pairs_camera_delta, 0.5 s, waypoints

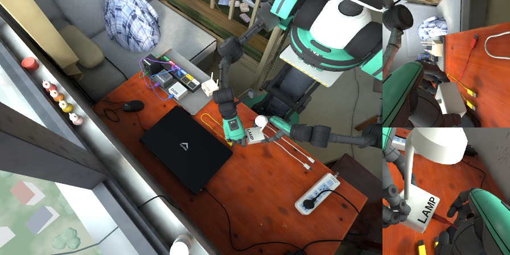R 207 40 820, 28 34 90, 22 89 -41, 15, tips 17 26 106, 17 68 108, 7 43 74, -10 41 65, -21 39 60. L 295 26 814, -63 45 64, 20 88 -42, 55, tips 16 -13 124, 22 -83 125, 5 -84 125, -12 -80 121, -27 -78 109. Base. Camera 878, -3 -41 -91

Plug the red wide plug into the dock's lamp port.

R: position x=+7 y=-59 z=+53 rotation rx=+1.5 ry=+1.5 rz=-6.8 grip=+3 thumb thumb_x=+0 thumb_y=-1 thumb_z=+0 index index_x=+0 index_y=+1 index_z=+0 middle middle_x=+0 middle_y=+0 middle_z=+0 ring ring_x=+0 ring_y=+0 ring_z=-1 little little_x=+0 little_y=+0 little_z=+0 | L: position x=+17 y=+16 z=-9 rotation rx=+0.0 ry=-0.2 rz=+0.1 grip=-15 thumb thumb_x=+5 thumb_y=-57 thumb_z=-25 index index_x=-2 index_y=+34 index_z=-9 middle middle_x=-1 middle_y=+21 middle_z=-6 ring ring_x=+0 ring_y=+9 ring_z=-1 little little_x=+0 little_y=+0 little_z=+0
